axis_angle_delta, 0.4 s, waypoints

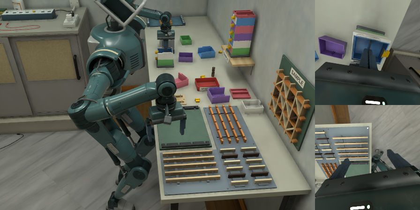R 343 -488 246, 0 0 -100, -90 -43 -1, 110. L 199 490 114, 0 0 -100, -98 -19 0, 2. Base. Camera 456 -1285 960, -14 80 -59, 99 17 -1

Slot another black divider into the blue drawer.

right position: 0.0 0.0 0.0; rotation: -0.79 0.09 0.61 0.2
left position: 0.0 0.0 -0.7; rotation: 0.93 0.36 -0.10 0.8; gripper: 0.0
base: 0.0 0.0 0.0
